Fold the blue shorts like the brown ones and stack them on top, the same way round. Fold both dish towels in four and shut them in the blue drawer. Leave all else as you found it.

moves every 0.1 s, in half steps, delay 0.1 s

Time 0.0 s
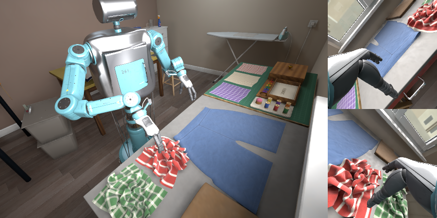C536 R482635371500600500562500422096t515488623i521606624m504606625e393591388 L531635472500600500438500578096t515512623i521394624m504394625e506621555

hold
R500498498 L498498498500502500500
R498496496500498500500 L496496492500504500500m500501500
R494494488498496500500t500501500i500499500m500499500 L490494484500508500500t500499500i500501500
R490490482498496500500 L484490474500512500500
R486484476496494502500t500504501i500498501m500498500 L476484464500518500500t500496501i500503501m500502500
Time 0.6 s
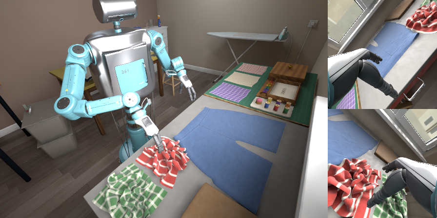C536 R481634370500600499563500423096t515488623i521605624m504606625e392591387 L530635470500600500440500580096t515512623i521395624m504394625e507621553

R484480470496492502500t500502501i500498501m500497500 L470482454500524500500t500498501m500503500
R482480466496490502500i500499501m500498500 L466480448500528500500i500501501m500502500
R480480464496490502500i500498501m500498500 L464478448500528500500i500501500m500502500
R482478464494490502500t500501500 L464478448500528500500t500499500
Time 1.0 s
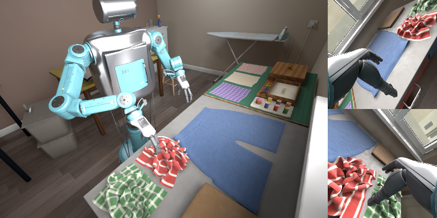C536 R478630364499600497568499426096t515491624i521603625m504604625e388588386 L524631461500600500454500589096t515509624i521397625m504397625e511622543

R482478466494490502500t500502500i500501499 L464478450500528502500t500498500i500499499
R482478466494490502500t500503501i500501500 L462478450500528502500t500498501i500497499
R480478466494490502500t500502500i500499500 L462480452500528500500t500493502i500499500m500503500
R482480468496490504500t500503501i500498501m500499500 L462480452498528500500t500499500i500497499
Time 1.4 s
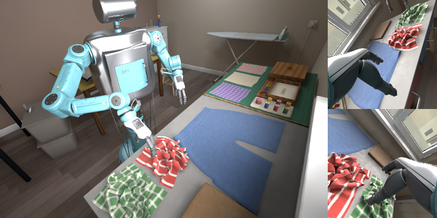C536 R474626356497600492573497432095t515493624i521602625m504603625e384584384 L516626450500600501473499596093t515507624i521401626m504398625e515622530

R482480470496490504500t500509501i500493501m500497500 L464480454498528500500t500495501i500498499m500502500
R482480470494490502500t500501500i500498500m500499500 L464482454500528500500t500485502i500506502m500504501
R482482470494490502500t500511501i500493501m500496500 L462482454500528502500t500500499i500499499m500502500
R482484472496490502500t500497499i500501499 L462482454500528502500
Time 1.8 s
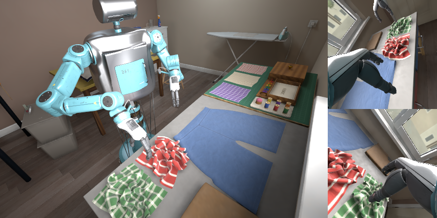C536 R470621349496599488578496438085t515499625i521597626m504601625e381581383 L509622440501600500494500600084t515501626i521403627m504401625e517620518

R484482474496490502500t500506501i500496501 L464482456498528500500t500508498i500497498
R484482474496490502500t500513501i500491501m500494501 L464484458498528500500t500492501i500505501m500505500
R484482476494490502500t500500499i500500499m500499500 L464484458500528500500t499500500i500501500m500502500
R484484476496490502500t500504500i500497500m500497500 L464486458500528500500t500498500i500501500m500501500e514474454
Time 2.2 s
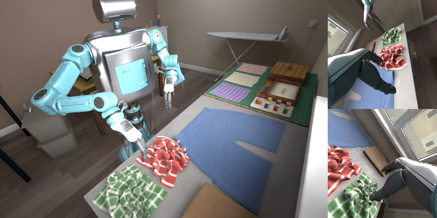C536 R466618343495599485583495444077t515504626i521594627m504597625e378578382 L501619431500600500515500599084t515502625i521403626m504403625e518617507

R484484476496492502500t500490498i500506498m500500499 L462486460500528500500t500494500i500504500m500501500e524468460
R484484476496494504500i500503499 L462486464500528502500t500503499i500499499m500499500e524464462
R486484478496494504500t500494499i500502499 L458486466498528502500t500496500i500502500m500503500e520464462
R486484478498494502500 L454488468498528502500t500505499i500499499m499500500e516464462
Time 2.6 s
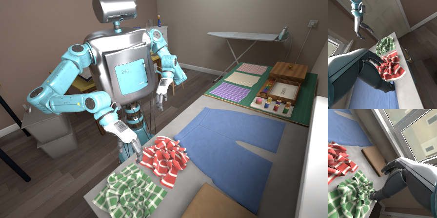C536 R463614338495598481586495449078t515501625i521594625m504595625e376575382 L492616422500600501535499594076t515496625i521406626m504405625e521611497

R484486478498492502500i500499500m500499500 L454488470500528500500t500502500i500499500m500501500e512464460
R484486478496492502500 L452486472500528500500i500500499e512458460
R484484480496494502500i500499500 L450486474500528500500t500501500e508460460
R486484480496494504500t500501500 L448488476500528502500t500497500i500502500m500501500e494470460
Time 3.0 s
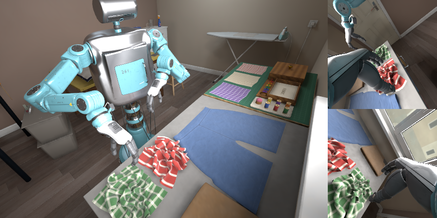C536 R459611333494598479589495454080t515499624i521594625m504595625e375573381 L482613416501600500554499584080t515500625i521405625m504406625e524602488

R486486480498494504500t500501500i500499500m500499500 L446488478500528502500t500490500i500506501m500503500
R488486480496492502500t500502500i500498500 L444488480498528500500t500499500i500503501m500501500
R486486480496492502500t500507501i500494501m500497501 L444488482498528500500i500501500
R486486482496494502500t500503500i500497500m500498500 L442488484500528500500
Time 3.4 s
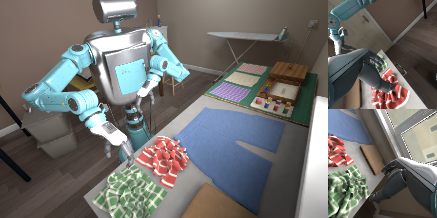C536 R457608329493597476591496459079t515500624i521593625m504594625e374571381 L471610411500600500570500571071t515495625i521410626m504408625e521597479

R486486482498494502500t500499500i500499500m500499500 L440488484500528502500m500501500e478468462
R486488482498494504500t500500499i500500499m500499500 L440490486500528502500t500498500i500501500e490456464
R488488482496494504500t500498500i500501500 L440490488500528500500t500491501i500505501m500503500e492448464
R490488482496492502500t500501500 L438490490500528500500t500499500i500502500m500501500e486446464
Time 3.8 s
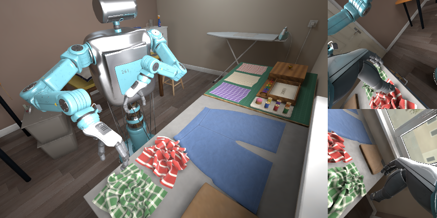C536 R453605325492596474593497463074t515502625i521590625m504592625e373570381 L458608407500600500584500555075t515498625i521408625m504408625e516590471

R488488484496492502500m500499500 L436490492500528500500t500493500i500506500m500503500e482448466
R486488484496494504500 L436492494500528502500t500503499i500498499m500501500e476448466
R488488486498494504500t500499500i500499500 L436492494500528502500t500497500i500502500m500503500e468450466
R490488486498494502500t500502500i500498500m500499500 L436492494498528500500t500504499i500497500m500499500e464450470
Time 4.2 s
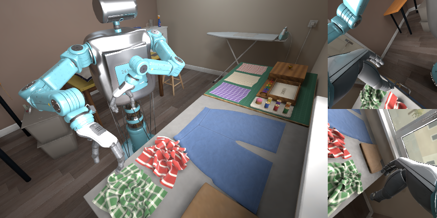C536 R451602321492595470595498468073t515503625i521591625m504591625e373568381 L445606406500600501593500536065t515492625i521413626m504410625e512579463

R490490488496492502500t500509500i500494500m500497500 L436492496498526500500t500502500m500499500e458452470
R490492488496494502500t500501500i500499500m500499500 L442494498500524500500m500499500e458456476
R492494490498496502500t500508500i500494500m500496500 L452496500500520502500e462464482
R496494494498496502500t500497500i500502500m500501500 L466496500500514502500e472474488
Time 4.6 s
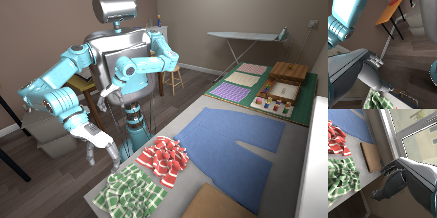C536 R449600318492594468596499473065t515508625i521587625m504589625e373567380 L431605405501600500598499517070t515496625i521411626m504410625e503568457

R498496498i500502500m500501500 L478498500500508500500e480484492
L488500500500504500500e490492496
hold
hold
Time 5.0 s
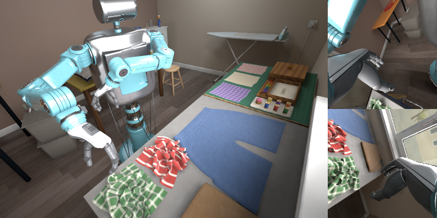C536 R448599318491594467597500475069t515505625i521589625m504589625e373567380 L426604405500600500600500510070t515496625i521411626m504410625e499564455

hold
B501502503
B504506511
R502500500 B508511521
B512517532
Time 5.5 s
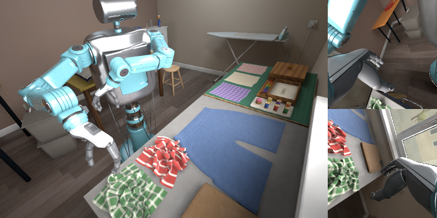C536 R451599318492594467597500476069t515505625i521589625m504590625e376567380 L428604405500600500599500511070t515496625i521411626m504410625e501564456

B516522541
B519527550
B521532558
B523536565
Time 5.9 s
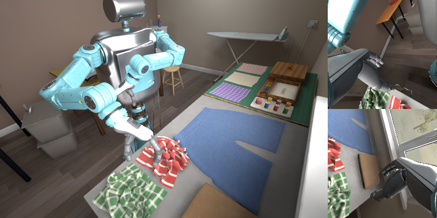C536 R485599323496594466599500488069t515505625i521589625m504590625e403567375 L451604406500600500597500523070t515496625i521411626m504410625e517564466

B525538570
B526540574
B526542577
B527543578
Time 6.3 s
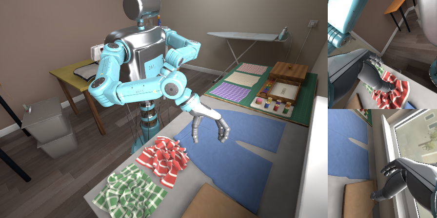C536 R541599342503594466600500509069t515505625i521589625m504590625e450567376 L491604417500600500590500543070t515496625i521411626m504410625e542564489

B527543577
B527542575
B525540573
B524537568
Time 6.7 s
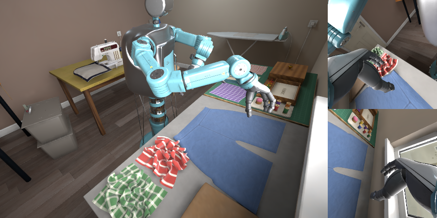C536 R598599378511594468595500532069t515505625i521589625m504590625e501567389 L531604438500600500577500563070t515496625i521411626m504410625e564564520

B522533562
B519529554
B516525546
B514520537
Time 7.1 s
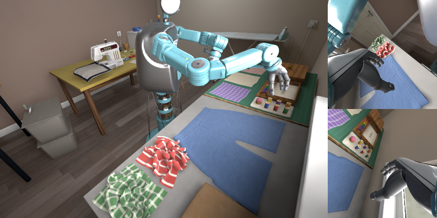C536 R637599416517594470587500550069t515505625i521589625m504590625e539567407 L560604462500600500564500577070t515496625i521411626m504410625e575564549

B511514527
B506509517
hold
hold
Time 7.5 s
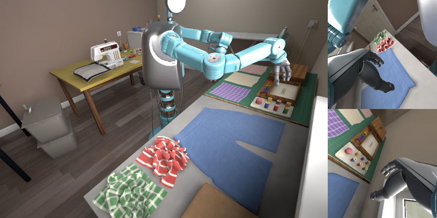C536 R652599435519594472582500558069t515505625i521589625m504590625e555567418 L571604475500600500557500582070t515496625i521411626m504410625e579564563

hold
hold
hold
hold
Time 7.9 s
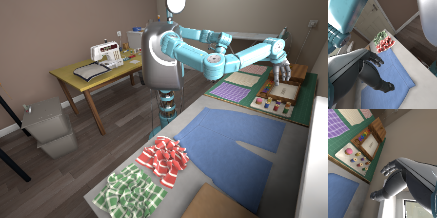C536 R651599435520594472582500558069t515505625i521589625m504590625e555567418 L570604474500600500557500582070t515496625i521411626m504410625e579564563

hold
hold
hold
R500504500 L500504500
R500514500e504524502 L500514500e498534496
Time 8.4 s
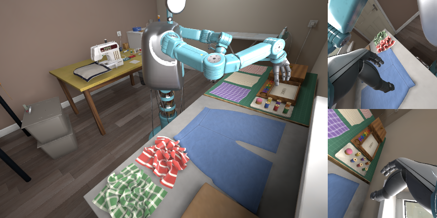C536 R651599435520594472582500558069t515505625i521589625m504590625e555567419 L571604475500600500557500582070t515496625i521411626m504410625e579564563

R502530500e506546504 L500528500e498562494
R502546500500500502500e506560502 L502542500e500574494
R502552500e504564500 L502550500e500574494
R500554500e504562500 L500552500e502572494
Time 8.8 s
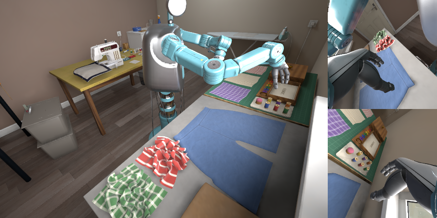C536 R652605435519594472582500558069t515505625i521589625m504590625e556575419 L571610475500600500557500582070t515496625i521411626m504410625e579575562

R500546500e504556498 L500546500500500502500e504564496
R500540500e504552496 L500542500e506558496
R500540500e504552496 L500540500e506556496
R500542500e504550496 L500540500e506556496
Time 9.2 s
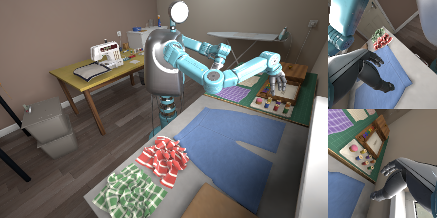C536 R652616435519594472582501558069t515505625i521589625m504590625e557587419 L571620475499600500557501582070t515496625i521411626m504410625e579589561

R500542498e504550496 L500540500e506554496
R500540498e504548496 L500540500e506552496
R500536500e504546496 L500538500e508550496
R500536500e504546496 L500536500e508552496
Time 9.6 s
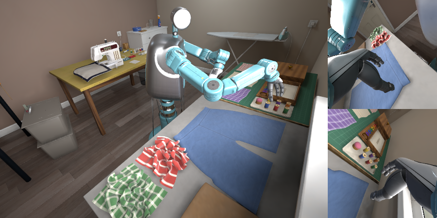C536 R652625435519594472582501558069t515505625i521589625m504590625e558598418 L571629475499600500557501582070t515496625i521411626m504410625e581601561

R500536502e504548496 L500536500e508552494
R500536500e504550496 L498538500500500498500e508552494
R498528500e506548496 L498530500e510548494
R498516500e506536496 L498518500e510532494
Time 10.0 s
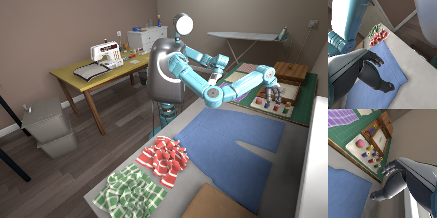C536 R652632435519594472582500558069t515505625i521589625m504590625e559608417 L571637475499600500556501583070t515496625i521411626m504410625e582612560

R498502500500500498500e502518498
hold
hold
L500502500
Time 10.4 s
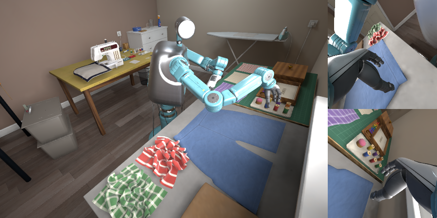C536 R651634435520594472582499558069t515505625i521589625m504590625e559613416 L571639475500600500556500583070t515496625i521411626m504410625e584616559

R502504500
R502504500m500499500
R506506500 L500502500t501493500i500505500m500503500
R512512498500498502500i500499500 L500506500t500498500i500502500e506492506
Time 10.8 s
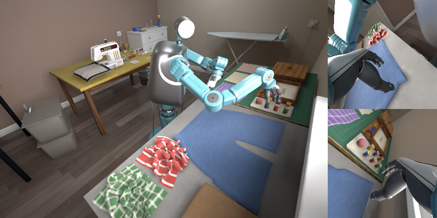C536 R651634435520594472582500558069t515505625i521589625m504590625e559613416 L570639475500600500556500583070t515496625i521411626m504410625e583616559

R520518496502498502500t500510500i500493500m500497500 L502512500t501491500i500506500m500504500e508492510
R528526494504498502500t500502500i500496500m500496500 L502516500498500502500t500501500i500501500m500501500e508496512
R534536492504496502500i500499500m500499500 L502524500496500502500t500496500i500503500m500502500e510500514
R536544492504496504500t500511499i500492500m500494500 L502530500t500486498i500510499m500507499e510498516
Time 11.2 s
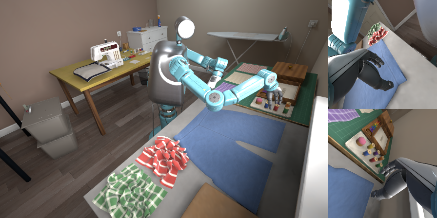C536 R655638434519595474581500559061t515510625i521584625m504587625e562614419 L571641475499600499556501583060t516490625i521415626m504414625e585615561

R536548492504496504500t500502500i500498500m500497500 L502534500498500502500t500498500i500502500m500504500e510498516
R534548490502496502500t500508500i500493500m500496500 L502538500496500502500t500492499i500506499m500505499e508498516
R530550488502496502500t500499500i500499500 L500540502496500502500t500504500i500499500m500502500e508500514
R526548488504496502500t500502500i500498500 L500542502498500502500t500502500m500500501e506500512
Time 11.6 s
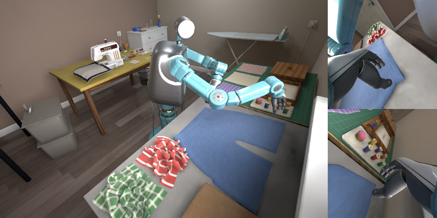C536 R663648433517596477579500561053t515514625i521581626m504583625e568616424 L571648474498600497556503582050t515484624i521420625m504418625e587614564

R524552490t501512498i500492499m500495499 L500546500t500503500i500500501m500502500e504502508
R522550490502498502500t500501500i500499500m500496500 L500546500t500501500i500500501m500499500e500504504
R516544492t500506499i500495499 L500544500t500494500i500504500m500502500e496510502
R510532494t500503500m500498500 L500536500t500499500i500501500
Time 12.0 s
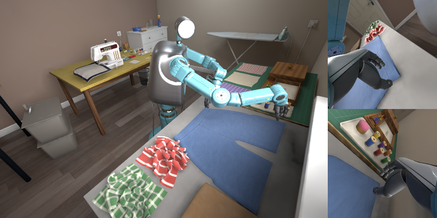C536 R668658431516597480578500563041t516521624i521575625m504579625e573617430 L571658475497600496556505582050t515485624i521421626m504420625e588615566

R506524496t500502500i500498500 L500524500t500495500i500504499m500502500
R504514498500498500500t500497501i500502501 L500514500t500501500i501500500m500502500
Rt499494500i500504500 Lt500501500
Ri500503500 L500502500i500499500
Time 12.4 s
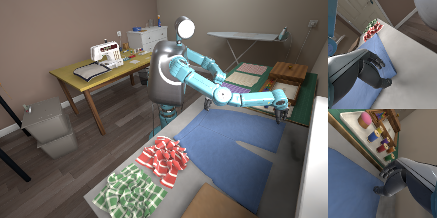C536 R670664430516597480577501564039t516522624i521574625m504577625e576617433 L571663475497600496556505582044t515482624i521424625m504421625e587617566

Rt500497500i500502500
hold
R500502498 L500500500
R500504498 L500502500
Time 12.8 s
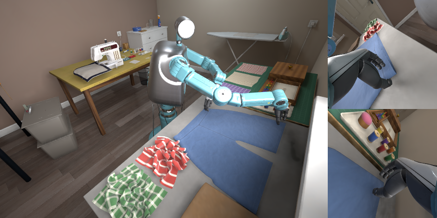C536 R670664430516597480577501564046t515517624i521577625m504577625e576617433 L571663475497600496556505582045t515483624i521423625m504422625e586617566

R502506500 L500506500
R502506500 L500506500
R502506498 L500506500
R500506498 L500506500
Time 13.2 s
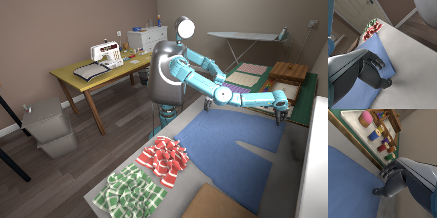C536 R670665429516597480577501564046t515517624i521577625m504577625e576617434 L571664475497600496556505582045t515483624i521423625m504422625e586618566

R500506500 L500506500
R502508500 L500506500
R502510498 L500506498
L500506498
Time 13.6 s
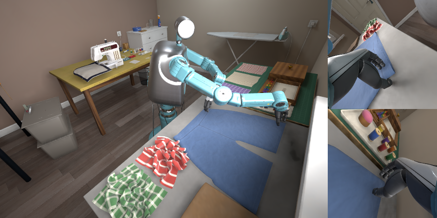C536 R670666429516597480577500564046t515516624i521576625m504577625e576617434 L571666475497600496556505582045t515483624i521423625m504422625e586618566

L500508500i500499500
R500508498
Ri500502501
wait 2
Rt500502500i500499500 L500506498t500499500i500500501
R498508496t500509499i500495499m500498500 Lt501489499i500506500m500503500
R496508494t501518497i500489498m500495499 L498506496t501479496i500513498m500507498
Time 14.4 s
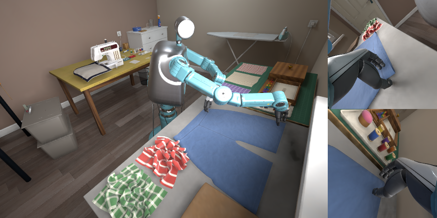C536 R670665429517597481577500564045t515516625i521576626m504577625e577617435 L571666474498600496556504582046t515484624i521424625m504423625e586618565

R494508494t502531492i499480495m500490498 Lt503465490i500521494m500512497
R494508494t503529490i499479494m500489497 L498504496t503468489i499523493m500513497
R496506496t503524490i500482494m500488497 Lt503474489i499521493m500513497
R496502496t501508497i500492498m500493499 L498502496t502487495i499512496m500510498
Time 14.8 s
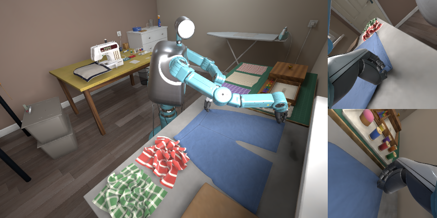C536 R669666428516597480577500564004t517544618i520559622m504567623e576618434 L570666474497600496556505582003t517455618i520441621m504435622e585619565

R496504496t500503500i500494499 L498504496t501491497i500511498m500505500
R496506496t500506499i500491499m500497501 L496504496t501494499i500509498
R496506494t500505500 L496504496t500499501i501506500m500500502
R496508494t501508498i500489497m500496500 L496506496t500500502i500504500
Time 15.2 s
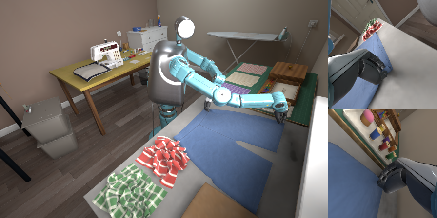C536 R669666428517597480577500564000t517544619i521558623m504561623e575618433 L570666473497600496556505582000t517456619i520442623m504441622e585619564

R494510494t500506498i499491497m500497500 L498506496t500502502i500502501
R494510494t500505499i499491498 L498506496t500498500i500503500m500501501
R494510492t500503499i500492498 L496506496t500499500i500501500
R494510492t501510496i500487496m500497499 L496506496t501493498i500504499m500502500
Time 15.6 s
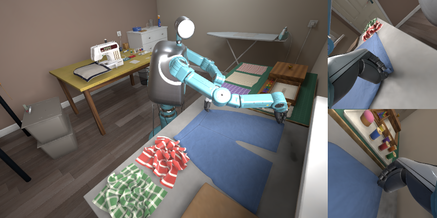C536 R668666428517597480577500564000t516544620i520558624m504558623e575618433 L569666472497600496556505582001t516460622i521445624m504442623e585618563

R492510492t502518492i499482493m500494499 L496506494t502485494i500510496m500505498
Rt503525487i499478490m500492497 Lt503477489i499515493m500507497
R494510492t504526485i499476488m500492497 L498506496t504469483i499520490m501510496
R494510492t505525485i500474487m500493497 L498504496t504468482i499521489
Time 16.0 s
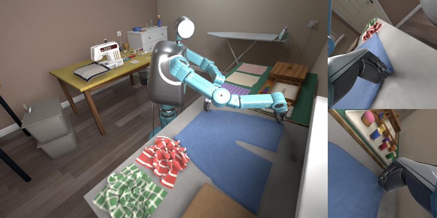C536 R668666427517597480577500564000t515548620i519557625m504552621e574618432 L569666471497600496556505582000t516459622i520445624m504446622e584618563

R494510492t505525485 L498506494500500500500i500522489
R494510494i499473487 Lt505468482m500508496
Rt504525485m501495498 L498504498i499523489m500509496
R496510496i497473486 Lt504467481
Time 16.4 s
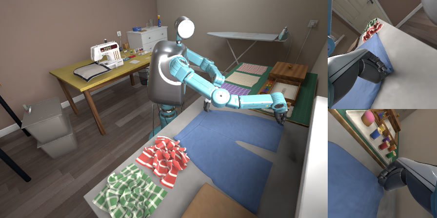C536 R667665426517597480577500564000t516549620i522556625m504550621e573618431 L568666471497600496556505582000t516458622i521445624m505447623e584618562

Rt504526484m501494498 L500506498i499524488
Rt504527484i497473486 Lm499509496
Li499524488
Lt505466481
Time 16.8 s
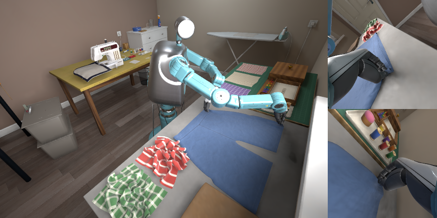C536 R667665426517597480577500564000t516549620i522556625m505550621e573619431 L568666471497600496557505582000t516458622i520445624m504448623e584618562

Rt504528483i497472485m500493497 Lm501509496
Li499525487
R498510496 L500506500t505465480
R498504496 L500504500m501509495
R496496496i497471485 L500500500
R494482494500500500500 L500494500500500500500i498526487
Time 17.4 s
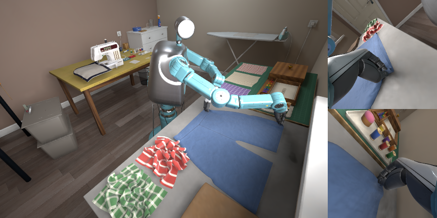C536 R667665426517597480577500564000t516549621i522556626m505550622e573618431 L568666471497600496556505582000t516458623i521445625m504449623e584618562

R494468494500500498500 L498486500
R494452494500500496500t504524486i497474487m499495498 L498480500498500502500m500510495
R492446492t502518491i498479490m499497499 L500476498t504464479
R490444490500500496500t501512495i498484493m499499500 L500474498i498526486
